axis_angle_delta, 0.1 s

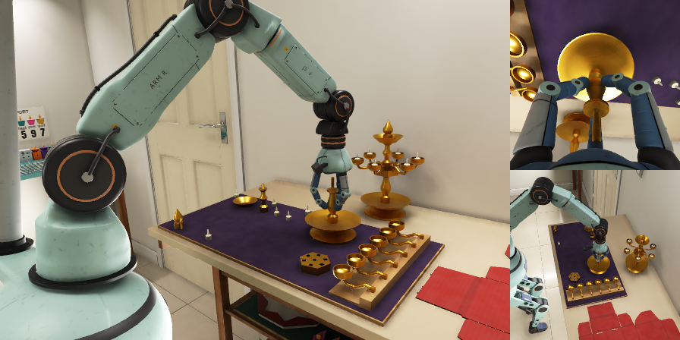R 485 -207 98, 0 0 -100, 48 88 0, 23, tips 0 -18 146, 18 9 146, -17 11 145. Base. Camera -299 -571 418, 76 60 -25, 60 -79 -6

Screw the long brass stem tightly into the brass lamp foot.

position: 0.1 0.0 0.1; rotation: 0.00 0.00 -1.00 29.3; gripper: 0.8; thumb: 0.0 2.7 -1.6; index: -3.5 -1.7 -2.6; middle: 3.2 -2.0 -2.5
base: 0.0 0.0 0.0
